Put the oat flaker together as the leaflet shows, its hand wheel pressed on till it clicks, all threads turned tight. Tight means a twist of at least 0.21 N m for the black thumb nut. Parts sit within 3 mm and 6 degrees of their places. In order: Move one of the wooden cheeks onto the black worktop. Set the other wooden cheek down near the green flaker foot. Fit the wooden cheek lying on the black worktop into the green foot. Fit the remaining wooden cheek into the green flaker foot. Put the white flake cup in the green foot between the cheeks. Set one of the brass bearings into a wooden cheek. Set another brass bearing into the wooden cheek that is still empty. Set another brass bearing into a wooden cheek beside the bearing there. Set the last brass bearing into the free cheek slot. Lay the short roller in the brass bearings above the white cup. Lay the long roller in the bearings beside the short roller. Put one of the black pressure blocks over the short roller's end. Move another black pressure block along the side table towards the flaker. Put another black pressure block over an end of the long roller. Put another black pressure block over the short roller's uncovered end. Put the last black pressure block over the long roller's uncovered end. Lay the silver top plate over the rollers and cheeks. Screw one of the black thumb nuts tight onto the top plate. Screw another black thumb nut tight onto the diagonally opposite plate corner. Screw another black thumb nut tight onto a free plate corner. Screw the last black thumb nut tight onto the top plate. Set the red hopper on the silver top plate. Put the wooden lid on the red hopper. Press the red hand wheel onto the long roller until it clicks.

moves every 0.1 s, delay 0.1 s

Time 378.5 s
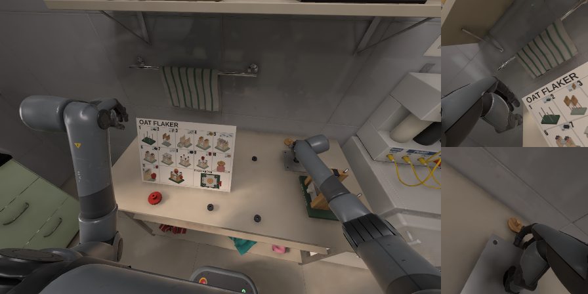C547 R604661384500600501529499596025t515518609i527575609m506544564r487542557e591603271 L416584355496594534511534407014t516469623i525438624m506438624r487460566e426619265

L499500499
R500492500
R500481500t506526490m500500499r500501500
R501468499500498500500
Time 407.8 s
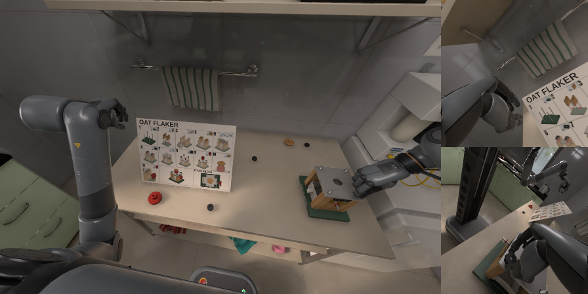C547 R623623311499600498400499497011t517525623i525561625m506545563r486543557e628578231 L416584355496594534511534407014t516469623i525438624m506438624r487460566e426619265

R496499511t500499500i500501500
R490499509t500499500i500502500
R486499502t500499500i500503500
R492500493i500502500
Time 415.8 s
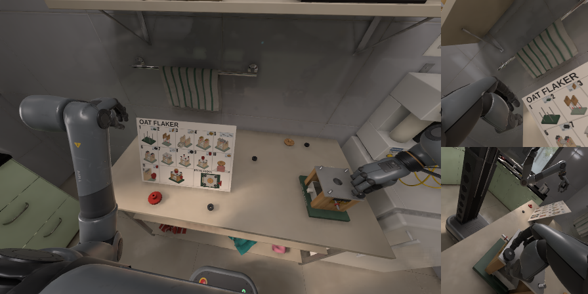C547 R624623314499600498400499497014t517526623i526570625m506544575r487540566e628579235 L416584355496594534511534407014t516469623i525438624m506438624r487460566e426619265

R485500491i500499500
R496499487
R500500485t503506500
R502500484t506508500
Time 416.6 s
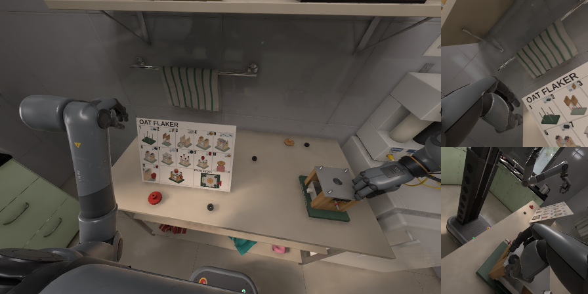C547 R626623309499600498400499497012t519528623i525568625m506544575r487540566e628578231 L416584355496594534511534407014t516469623i525438624m506438624r487460566e426619266

R498500515t497497501
R498500515t497495501
R489500508i499495499e500499502
R479500498i499494499
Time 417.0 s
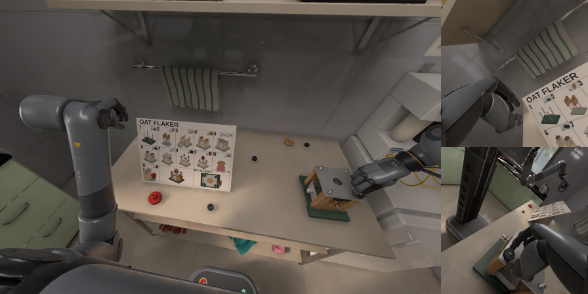C547 R624624314499600498400499497015t517526624i526570625m506544575r487540566e628578235 L416584355496594534511534407014t516469623i525438624m506438624r487460566e426619265

R485500490i500498500
R496499487i500501500
R500500485t503507499
R502500484t506509499
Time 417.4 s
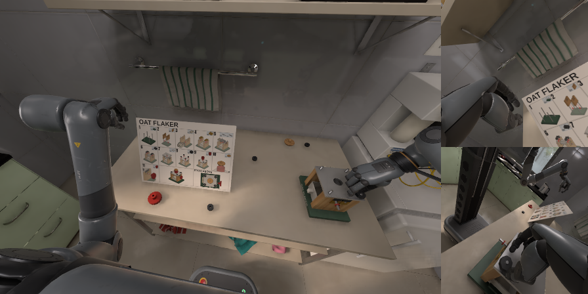C547 R620623311500600499400500497021t511518624i525567625m506544575r487540566e628577229 L416584355496594534511534407014t516469623i525438624m506438624r487460566e425619265

R512500490t508512499
R520499497t509514498
R513499507t507511498 L499500499
R502500513t501500500
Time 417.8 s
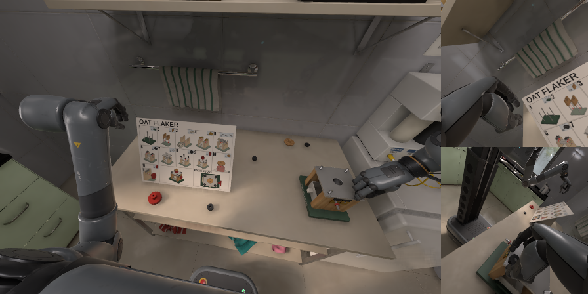C547 R626623309499600498400499497011t519528623i525568625m506544575r487540566e629577231 L416584355496594534511534407014t516469623i525438624m506438624r487460566e426619266

R498500516t498496501
R499500517t497495501i500497500
R500500513 L500501501
Ri500494499
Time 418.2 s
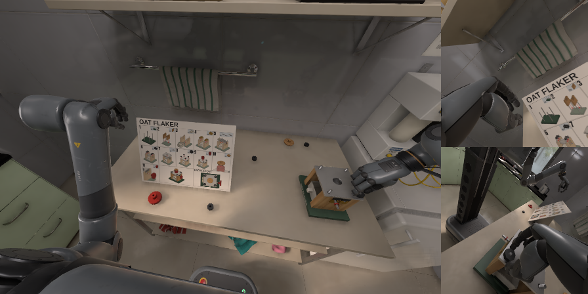C547 R625623314499600498400499497015t518526623i526571625m506544575r487540566e628578236 L416584355496594534511534407014t516469623i525438624m506438624r487460566e426619265

R502500499 L501499499
R501500498i500496499
R499500498
R488500497
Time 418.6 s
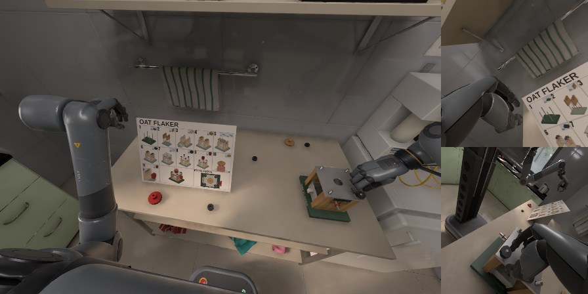C547 R625623315499600498400499497014t517525623i525568625m506544575r487540566e628578236 L416584355496594534511534407014t516469623i525438624m506438624r487460566e426619265

R479500493 L501500501
R486500489i500500501
R497499487i500502501
R500500485t504506500i500502500 L498500499
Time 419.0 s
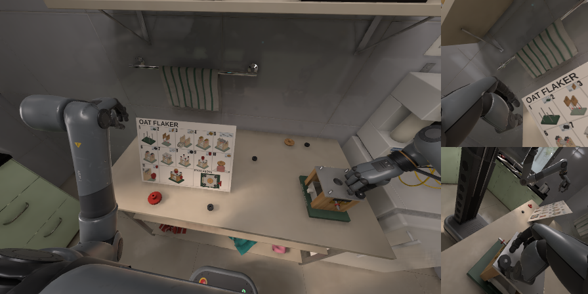C547 R620623312500600499400500497019t512520624i525566625m506544575r487540566e628578231 L416584355496594534511534407014t516469623i525438624m506438624r487460566e426619265

R501500484t507507500i500502500
R512500488t511509500
R521500495t513511500 L500498497
R515500504t511511499 L501498498
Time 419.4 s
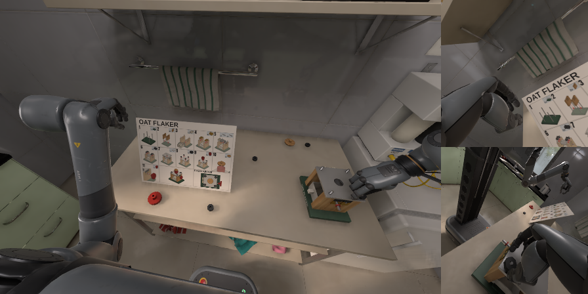C547 R624623308499600498400499496016t515523624i525568625m506544575r487540566e628577229 L416584355496594534511534407014t516469623i525438624m506438624r487460566e426619265

R503500512t501501500 L501500500
R498501516t497497500e499499513
R498500517i500496499 L499501501
R500499513i499494499 L499500500
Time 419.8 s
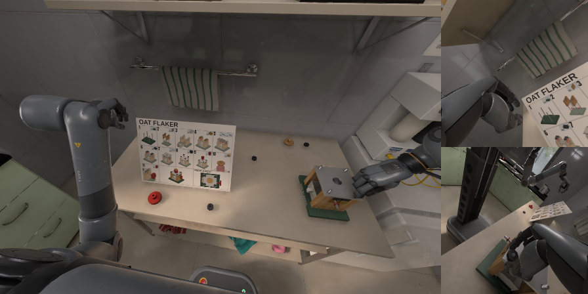C547 R625624313499600498400499496015t519527623i526573626m506544575r487540566e628578235 L416584355496594534511534407014t516469623i525438624m506438624r487460566e426619265

Rt499499500i500493499
hold
R501500498i500495499 L501500500
hold
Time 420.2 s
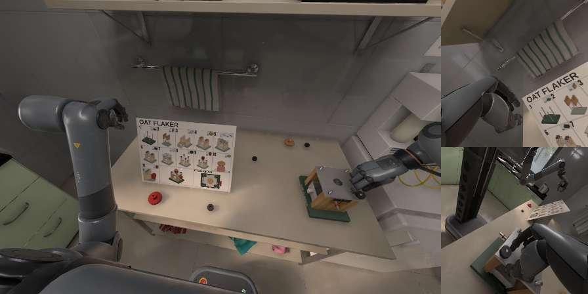C547 R625624315499600498400499497015t517525623i526569625m506544575r487540566e628578236 L416584355496594534511534407014t516469623i525438624m506438624r487460566e426619265

R500500499t500497500i500498498
R496501499t500496500i500499499
R492501498500501500500
R494500497500507500500i500501500 L500499499
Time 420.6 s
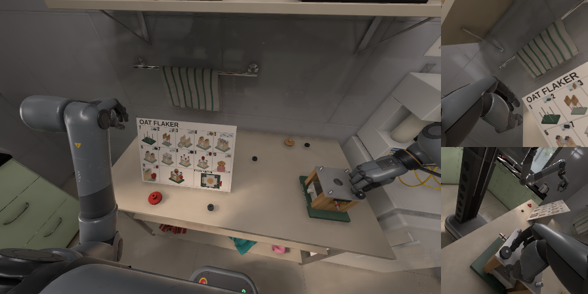C547 R624624315499600498400499497017t517522623i525568624m506544575r487540566e628578235 L416584355496594534511534407014t516469623i525438624m506438624r487460566e426619265

R498500496500513500500i500503500
R500500495500516500500i500503501
R501500494501516500500
R501500494501516500500
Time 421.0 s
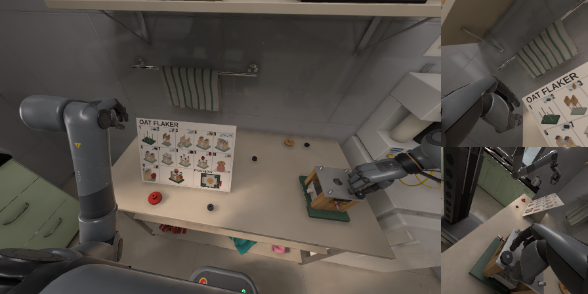C547 R623624313499600498401499516019t517522623i526571625m506544575r487540566e628577227 L416584355496594534511534407014t516469623i525438624m506438624r487460566e426619265

R500499495500515500500
R500499497500509500500
hold
hold
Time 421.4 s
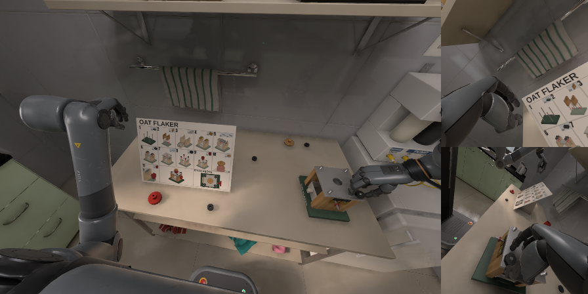C547 R623624311499600499406499533019t517522623i526571625m506544575r487540566e629577222 L416584355496594534511534407014t516469623i525438624m506438624r487460566e426619265

hold
hold
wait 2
R500501499
hold
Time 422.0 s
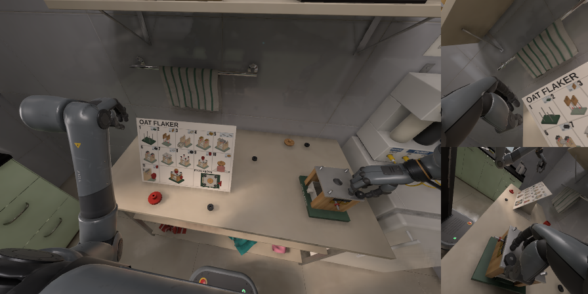C547 R623624311499600499405499533019t517522623i526571625m506544575r487540566e629577221 L416584355496594534511534407014t516469623i525438624m506438624r487460566e426619265

R500500500
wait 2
Rt500505500i500494500
hold
Rt500505500i500494500
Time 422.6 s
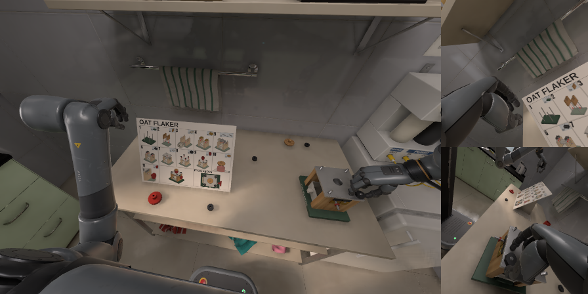C547 R623624311499600499405499533016t517523624i525568625m506544575r487540566e628577221 L416584355496594534511534407014t516469623i525438624m506438624r487460566e426619265

Rt500499500i500494500
Ri500494500
Ri499493500
Rt501517496i499485494m500500499r500500499
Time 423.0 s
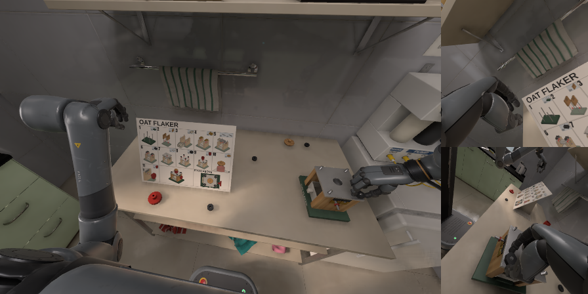C547 R623624311499600499405499533014t517523624i525562626m506544575r487540566e629577221 L416584355496594534511534407014t516469623i525438624m506438624r487460566e426619265

Rt503534489i498472486m500500497r500500497
Rt506545480i497463476
Rt506543481m500500497r500500497
Rt508543480i497461475m500500497r500500497
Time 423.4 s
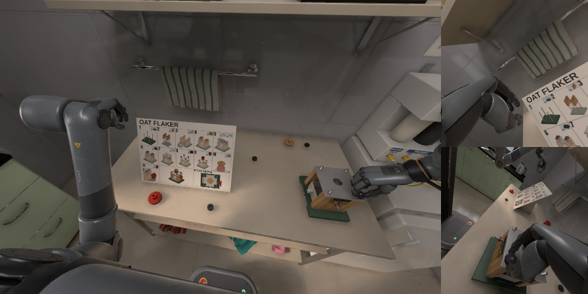C547 R623624311499600499406499533009t514526623i525560625m506544572r487540564e628577221 L416584355496594534511534407014t516469623i525438624m506438624r487460566e426619265

Rm500500497r500500497
Rm500500497r500500497
hold
Rt511542480m500500497r500501497
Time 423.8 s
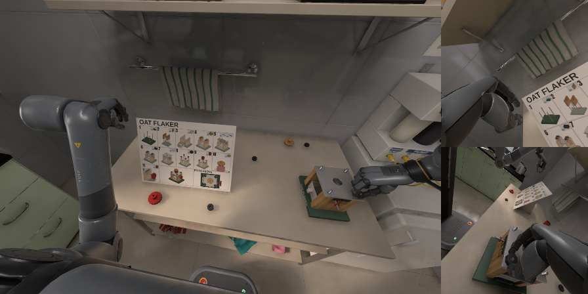C547 R623624311499600499406499533008t512527623i525560625m506544568r487540560e628577221 L416584355496594534511534407014t516469623i525438624m506438624r487460566e426619265

hold
Rm500500497
Rt512542480m500500497r500501499
hold
